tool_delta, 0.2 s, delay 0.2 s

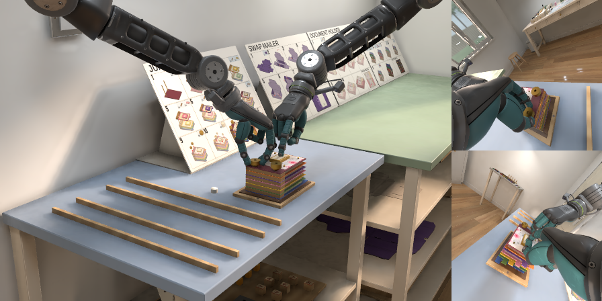R 154 418 1268, -9 99 -13, -58 -16 -80, 0, tips 33 78 95, 29 110 121, 5 40 64, -10 38 59. L 66 407 1164, 1 100 0, -98 1 -19, 17, tips 15 -30 124, 24 -62 125, 6 -62 125, -10 -43 56. Base. Camera 496, 0 32 95, 100 0 0

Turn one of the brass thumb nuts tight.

R501497504502500500500t500500500i499494502r500499500 L500501501499501565485t501488496i498507498m500505498r500500500 B500500500
